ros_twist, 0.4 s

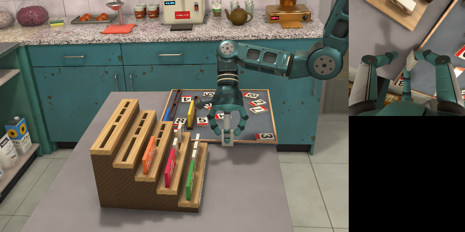R 417 75 51, 0 0 -100, 21 -98 0, 45, tips 0 -31 152, 27 15 152, -27 16 152. Base. Camera 179 1066 644, 34 -82 -46, -93 -35 -6

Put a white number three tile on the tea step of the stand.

twist: {linear: {x: 0.003, y: -0.019, z: 0.004}, angular: {x: 0.00, y: 0.00, z: 0.00}}
gripper: {position: 0.050}
thumb: {thumb_x: 0.000, thumb_y: 0.000, thumb_z: 0.000}
index: {index_x: 0.000, index_y: 0.000, index_z: 0.000}
middle: {middle_x: 0.000, middle_y: 0.000, middle_z: 0.000}
cmd_vel: {linear: {x: 0.000, y: 0.000}, angular: {z: 0.000}}
